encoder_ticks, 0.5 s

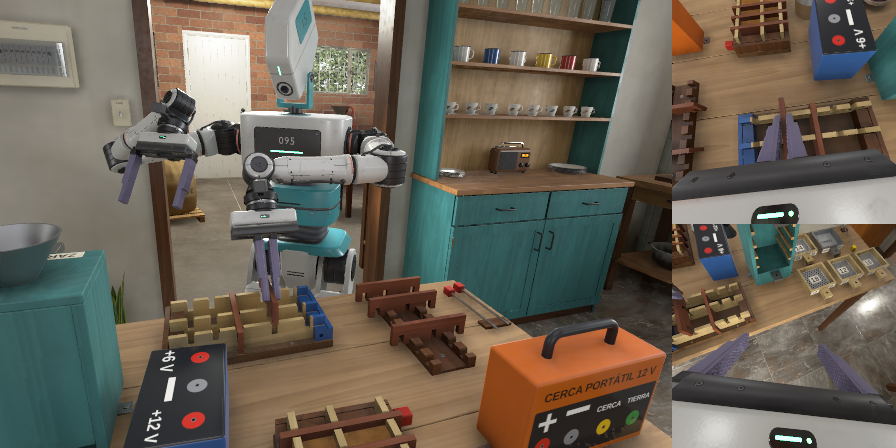R joints 75 47 -48 125 -116 108 62, 492 -215 232, 57 0 -82, 0 -100 0, 128. L joints 89 17 -89 79 -124 92 93, 630 129 108, 46 28 -84, 52 -86 0, 9. Torso joints 347. Base. Camera 1302 382 486, -93 -18 -31, -20 98 4
2900,2586,1503,3472,727,3278,2748,128,3059,2242,1033,2949,639,3092,3103,9,347,0,0,2048

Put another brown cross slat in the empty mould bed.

2900,2587,1503,3472,727,3278,2748,128,3048,2240,1028,2948,633,3086,3107,0,347,0,0,2048
